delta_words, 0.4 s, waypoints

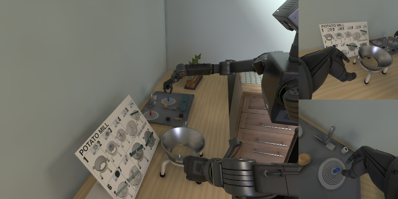R 95 600 1214, 0 100 0, -82 0 57, 12, tips 12 22 105, 13 56 105, 5 37 63, -8 34 56, -18 33 50. L 117 462 414, 22 77 60, 94 0 -34, 23, tips 13 -14 104, 13 -64 105, 5 -36 62, -8 -34 56, -17 -33 50. Base. Camera 1498, -3 47 88, 100 7 0

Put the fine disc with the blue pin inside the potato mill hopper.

R right 3 down 39 near 6t500500500i500500500m500500500r499500500l500500500 Lt500500500i500500500m500500499r501500500l500500500 B500500500
